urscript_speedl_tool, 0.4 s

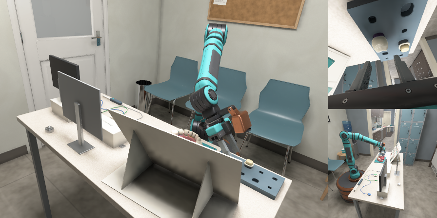R 287 482 695, 51 73 -46, 66 1 75, 48. Base. Camera 569, 3 42 91, 100 -7 0

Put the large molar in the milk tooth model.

speedl(in_tool([0.004, -0.001, 0.005, -0.01, -0.01, 0.00]), a=5)
rq_move(143)
set_base([0.000, 0.000, 0.000])
